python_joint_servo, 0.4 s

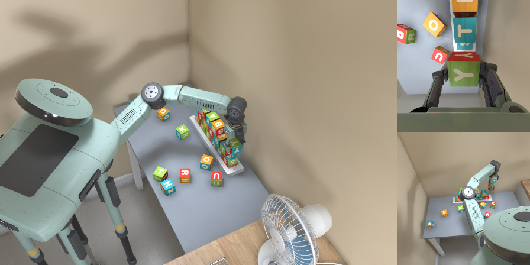R joints 17 113 94 72 67 93 -137, 572 -491 189, 0 -1 -100, 74 -67 0, 50. Torso joints 606. Camera -559 -819 1620, 60 27 -75, 39 -92 -1
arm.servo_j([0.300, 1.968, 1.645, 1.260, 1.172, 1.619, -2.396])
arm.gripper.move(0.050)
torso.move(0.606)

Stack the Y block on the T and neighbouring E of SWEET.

arm.servo_j([0.118, 1.970, 1.626, 1.320, 1.170, 1.615, -2.296])
arm.gripper.move(0.042)
